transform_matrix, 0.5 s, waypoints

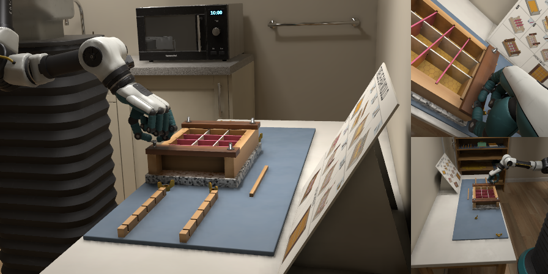R 499 -432 96, 0 -1 -100, 100 -1 0, 3, tips 18 33 107, 19 58 108, 7 44 68, -10 41 61, -21 40 55. Base. Camera 912 -1487 387, -26 93 -24, 96 26 -4
matrix: 0.009 1.000 0.002 0.499 1.000 -0.009 -0.005 -0.432 -0.005 0.002 -1.000 0.096; gripper: 0.003; thumb: 0.018 0.033 0.107; index: 0.019 0.058 0.108; middle: 0.007 0.044 0.068; ring: -0.010 0.041 0.061; little: -0.021 0.040 0.055
base: 0.000 0.000 0.000

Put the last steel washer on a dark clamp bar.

matrix: 0.009 1.000 0.002 0.499 1.000 -0.009 -0.007 -0.432 -0.007 0.002 -1.000 0.089; gripper: 0.000; thumb: 0.018 0.036 0.105; index: 0.019 0.055 0.106; middle: 0.006 0.044 0.068
